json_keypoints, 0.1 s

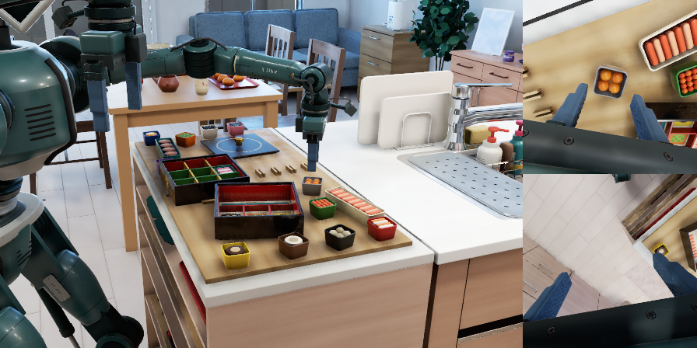R 391 -273 360, 0 0 -100, 0 100 0, 110. L 631 285 96, 0 0 -100, 1 -100 0, 58. Base. Camera 750 -1057 590, -17 92 -37, 98 18 0
{"right": {"points": [391.3, -273.4, 479.6, 391.4, -338.4, 359.5, 391.3, -208.4, 359.6]}, "left": {"points": [631.7, 284.7, 215.9, 631.8, 245.6, 95.8, 630.9, 324.1, 95.9]}, "base": [0.0, 0.0, 0.000]}

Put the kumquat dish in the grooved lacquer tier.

{"right": {"points": [391.4, -273.5, 479.4, 391.5, -338.4, 359.4, 391.5, -208.4, 359.5]}, "left": {"points": [631.5, 283.3, 186.7, 630.9, 244.2, 66.6, 630.6, 322.7, 66.7]}, "base": [-0.1, 0.0, 0.000]}
